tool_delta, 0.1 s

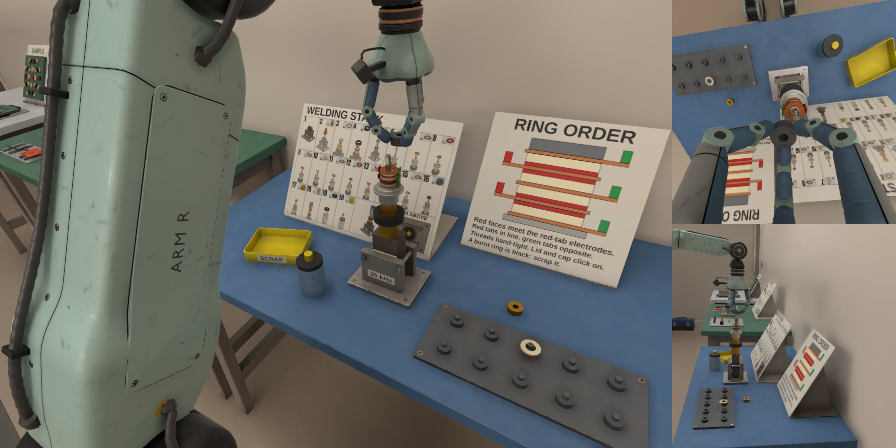R 83 233 579, 0 100 -1, -32 1 95, 24, tips 0 -21 145, 17 10 146, -17 10 146. Base. Camera 559, -5 57 82, 100 8 0

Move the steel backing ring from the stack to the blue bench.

R466473502500501497486t500505498i489494495m510494495 B500500500
